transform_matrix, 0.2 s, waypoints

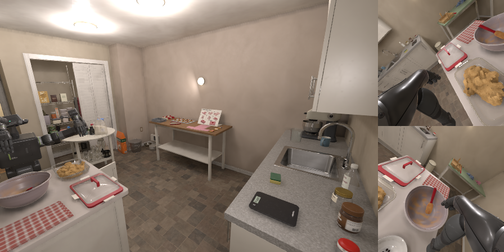R 548 -51 337, 0 0 -100, 100 0 0, 96, tips 15 -12 123, 21 106 124, 4 106 125, -13 107 122, -28 104 102. L 459 400 318, 0 0 -100, -100 0 0, 96, tips 15 12 123, 21 -106 124, 4 -106 125, -13 -107 122, -28 -104 102. Base. Camera 2218 -56 763, -63 74 -25, 77 64 -2
right matrix: 0.000 1.000 -0.003 0.548 1.000 0.000 0.001 -0.051 0.001 -0.003 -1.000 0.337; gripper: 0.096; thumb: 0.015 -0.012 0.123; index: 0.021 0.106 0.124; middle: 0.004 0.106 0.125; ring: -0.013 0.107 0.122; little: -0.028 0.104 0.102
left matrix: 0.000 -1.000 -0.001 0.459 -1.000 0.000 0.000 0.400 0.000 0.001 -1.000 0.318; gripper: 0.096; thumb: 0.015 0.012 0.123; index: 0.021 -0.106 0.124; middle: 0.004 -0.106 0.125; ring: -0.013 -0.107 0.122; little: -0.028 -0.104 0.102
base: 0.000 0.000 0.000

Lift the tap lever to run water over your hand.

right matrix: 0.000 1.000 -0.002 0.548 1.000 0.000 -0.001 -0.050 -0.001 -0.002 -1.000 0.337
left matrix: 0.001 -1.000 0.000 0.459 -1.000 -0.001 -0.001 0.401 0.001 0.000 -1.000 0.318
base: -0.001 0.010 0.000
